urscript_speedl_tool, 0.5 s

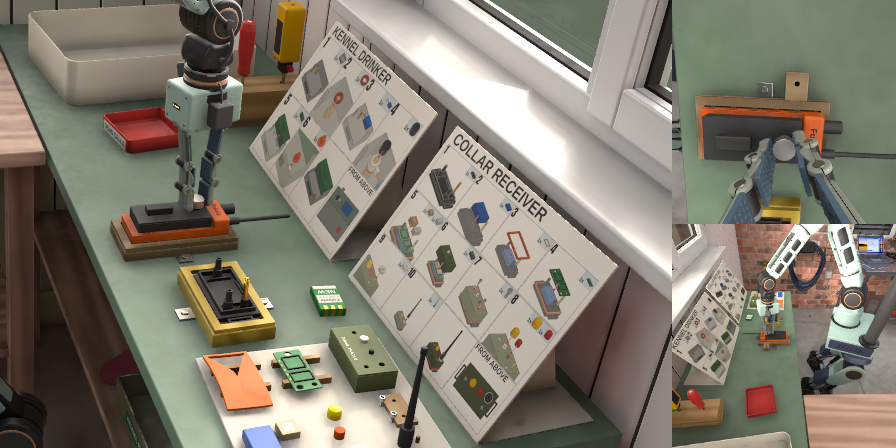R -106 795 1474, 0 100 0, 74 0 67, 23. Base. Camera 1697, 6 49 87, 99 -13 0

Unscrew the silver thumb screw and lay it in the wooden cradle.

speedl(in_tool([-0.002, -0.001, -0.004, 0.00, 0.00, -2.08]), a=5)
rq_move(227)
set_base([0.000, 0.000, 0.000])
